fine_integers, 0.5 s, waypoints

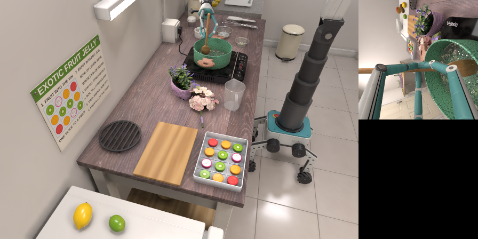R 617 226 209, -18 90 -40, -43 -44 -79, 5, tips 0 -5 198, 5 2 199, -14 9 199. Base. Camera 412 1464 808, 20 -69 -69, -96 -27 0
61659,22563,20897,-19838,3341,4751,519,0,-542,19769,465,235,19861,-1394,856,19934,0,0,0

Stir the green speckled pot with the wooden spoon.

57103,30267,20954,-19870,3393,4655,0,-100,218,19506,-734,-444,19289,103,-47,19334,-2,-4,1
